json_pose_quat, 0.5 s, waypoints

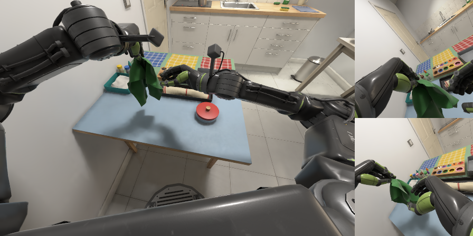R 475 -15 259, 11 95 -31, 99 -12 -1, 28, tips 15 27 124, 21 70 126, 4 70 125, -12 70 122, -28 72 109. L 536 59 325, 49 -6 -87, -86 11 -50, 0, tips 12 -40 124, 21 -50 125, 2 -50 125, -13 -47 121, -28 -49 109. Base. Camera 96 -11 518, 60 -9 -79, -14 -99 0
{"right": {"position": [0.475, -0.015, 0.259], "rotation": [0.393, -0.605, -0.535, -0.439], "gripper": 0.028, "thumb": [0.015, 0.027, 0.124], "index": [0.021, 0.070, 0.126], "middle": [0.004, 0.070, 0.125], "ring": [-0.012, 0.070, 0.122], "little": [-0.028, 0.072, 0.109]}, "left": {"position": [0.536, 0.059, 0.325], "rotation": [0.171, -0.640, 0.724, -0.192], "gripper": 0.000, "thumb": [0.012, -0.040, 0.124], "index": [0.021, -0.050, 0.125], "middle": [0.002, -0.050, 0.125], "ring": [-0.013, -0.047, 0.121], "little": [-0.028, -0.049, 0.109]}, "base": [0.000, 0.000, 0.000]}

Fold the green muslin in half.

{"right": {"position": [0.480, 0.014, 0.256], "gripper": 0.031, "thumb": [0.015, 0.024, 0.125], "index": [0.021, 0.069, 0.126], "middle": [0.004, 0.069, 0.126]}, "left": {"thumb": [0.020, -0.077, 0.103], "index": [0.018, -0.027, 0.114], "middle": [0.005, -0.040, 0.120], "ring": [-0.013, -0.047, 0.122], "little": [-0.028, -0.050, 0.109]}}
